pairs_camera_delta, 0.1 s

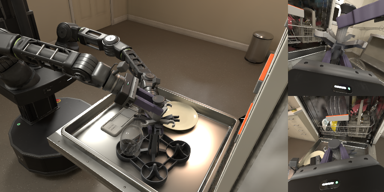R 49 37 703, 85 47 24, -10 60 -79, 28. L 42 117 758, 9 69 -72, -99 3 -10, 30. Camera 688, 4 -80 -60

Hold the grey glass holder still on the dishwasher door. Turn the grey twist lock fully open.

R: position x=+0 y=+0 z=+2 rotation rx=+0.7 ry=-5.2 rz=-4.3 grip=-10 | L: position x=-1 y=+1 z=-1 rotation rx=-0.3 ry=+0.0 rz=+0.0 grip=-20
